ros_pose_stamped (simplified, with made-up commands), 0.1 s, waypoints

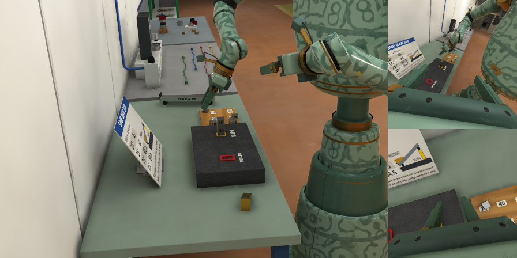R 307 -376 136, 38 -32 -87, -64 -77 0, 44. L 389 53 359, -35 -87 -34, -93 36 3, 110. Base. Camera 1252 797 674, -56 -73 -39, -78 62 -6
right_pose: {position: {x: 0.3068, y: -0.3763, z: 0.1357}, orientation: {x: 0.910, y: -0.327, z: 0.241, w: 0.088}}
right_gripper: {position: 0.0438}
left_pose: {position: {x: 0.3888, y: 0.0533, z: 0.3594}, orientation: {x: 0.471, y: -0.669, z: 0.314, w: 0.482}}
left_gripper: {position: 0.1100}
base: {forward: 0.0000, left: 0.0000, turn_left: 0.000}

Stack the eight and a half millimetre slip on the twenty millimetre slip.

right_pose: {position: {x: 0.2888, y: -0.4003, z: 0.1294}, orientation: {x: 0.902, y: -0.346, z: 0.239, w: 0.093}}
left_pose: {position: {x: 0.3878, y: 0.0538, z: 0.3605}, orientation: {x: 0.471, y: -0.669, z: 0.314, w: 0.481}}
base: {forward: 0.0005, left: 0.0001, turn_left: 0.001}
